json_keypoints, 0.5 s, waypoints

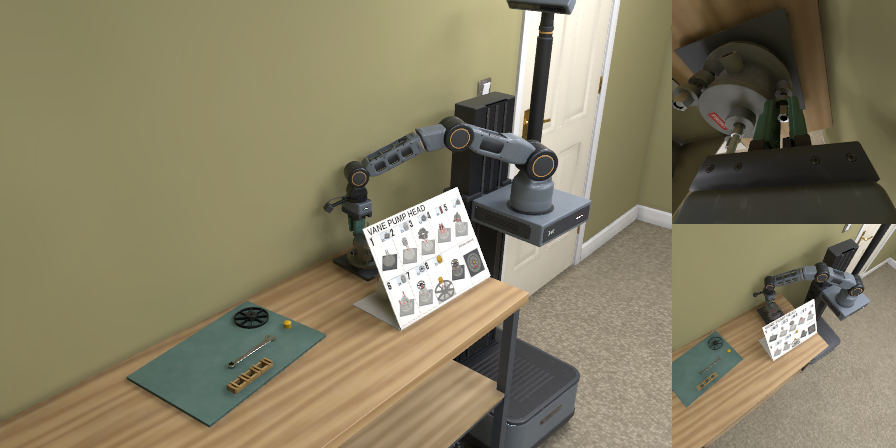R -236 -537 112, 0 1 -100, -100 10 1, 14. Base. Camera 1245 -1896 1097, -68 59 -43, 66 75 -2
{"arm": {"points": [-235.4, -537.8, 231.8, -219.1, -538.8, 111.7, -252.8, -535.6, 111.9]}, "base": [0.0, 0.0, 0.000]}

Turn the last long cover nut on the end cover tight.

{"arm": {"points": [-234.0, -538.5, 231.9, -211.7, -531.3, 111.7, -258.4, -545.6, 112.1]}}
